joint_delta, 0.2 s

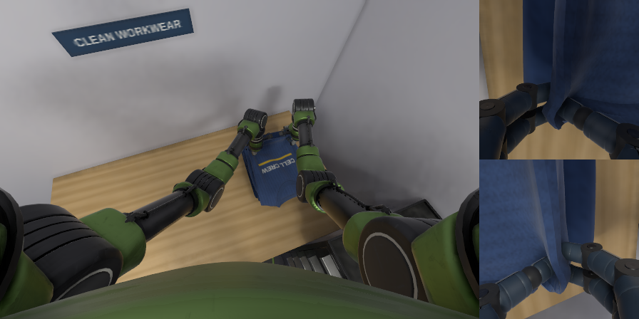R joints 3 29 64 -6 -108 -22, 661 -248 111, 38 12 -92, 88 27 39, 0, tips 0 -8 141, 12 8 144, -12 9 144. L joints -30 31 60 12 -102 48, 602 -55 112, 38 12 -92, -88 -27 -39, 0, tips 0 5 140, 12 -8 145, -12 -9 146. Torso joints 736. Base. Head 0 62. Camera 100 -2 923, 47 0 -88, 0 -100 0

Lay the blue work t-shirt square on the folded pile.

R497518465496506504500t500523486i500481490m500481491 L507515469507507491500t500479487i500522488m500522488 B500500500 E500500
